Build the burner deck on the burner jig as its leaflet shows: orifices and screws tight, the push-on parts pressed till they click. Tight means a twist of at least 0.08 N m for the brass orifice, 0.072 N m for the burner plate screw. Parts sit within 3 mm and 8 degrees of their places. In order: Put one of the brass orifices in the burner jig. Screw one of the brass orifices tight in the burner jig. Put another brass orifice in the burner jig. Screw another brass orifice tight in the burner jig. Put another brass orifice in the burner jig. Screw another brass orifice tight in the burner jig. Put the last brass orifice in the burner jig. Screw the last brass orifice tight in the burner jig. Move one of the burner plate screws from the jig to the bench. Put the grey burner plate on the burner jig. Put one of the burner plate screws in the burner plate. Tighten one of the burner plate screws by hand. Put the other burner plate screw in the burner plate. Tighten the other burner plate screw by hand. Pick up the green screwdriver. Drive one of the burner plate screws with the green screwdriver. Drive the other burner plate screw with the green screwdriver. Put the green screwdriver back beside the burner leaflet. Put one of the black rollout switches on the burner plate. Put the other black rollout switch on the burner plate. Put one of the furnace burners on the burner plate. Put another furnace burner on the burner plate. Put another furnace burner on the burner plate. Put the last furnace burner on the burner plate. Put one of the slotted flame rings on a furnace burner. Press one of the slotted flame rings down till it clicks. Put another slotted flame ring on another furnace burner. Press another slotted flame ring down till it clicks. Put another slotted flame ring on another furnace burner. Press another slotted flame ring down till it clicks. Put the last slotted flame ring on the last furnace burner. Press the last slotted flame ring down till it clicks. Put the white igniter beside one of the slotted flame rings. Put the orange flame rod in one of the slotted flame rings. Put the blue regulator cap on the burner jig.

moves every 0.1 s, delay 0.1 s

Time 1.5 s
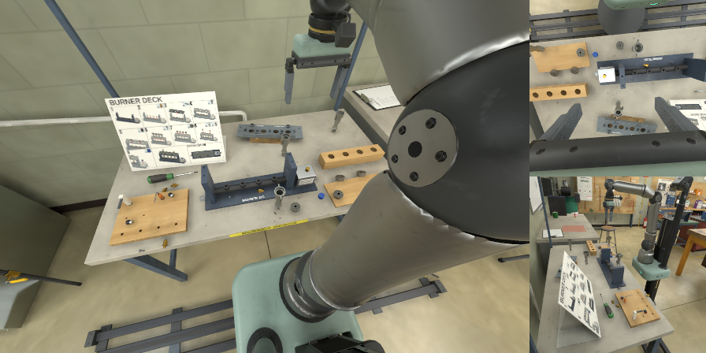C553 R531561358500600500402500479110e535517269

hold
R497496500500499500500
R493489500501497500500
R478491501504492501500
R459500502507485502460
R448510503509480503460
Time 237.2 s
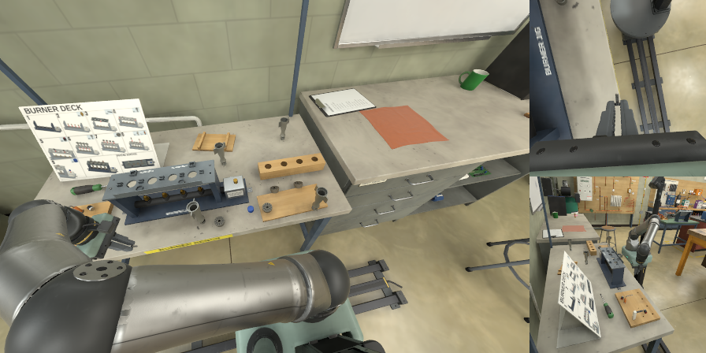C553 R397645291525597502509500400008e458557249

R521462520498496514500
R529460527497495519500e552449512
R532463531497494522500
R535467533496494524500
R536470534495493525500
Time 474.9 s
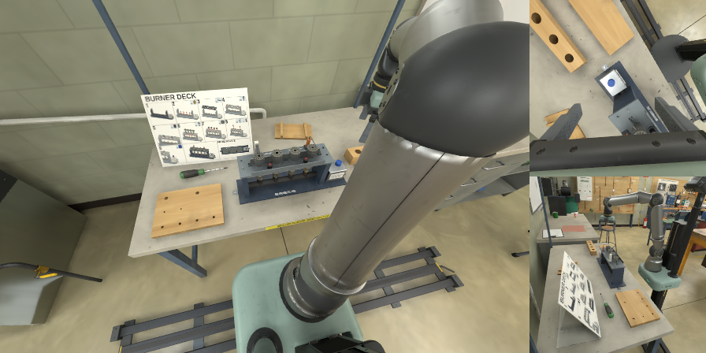C553 R579590366500600500470500405110e541519285

done
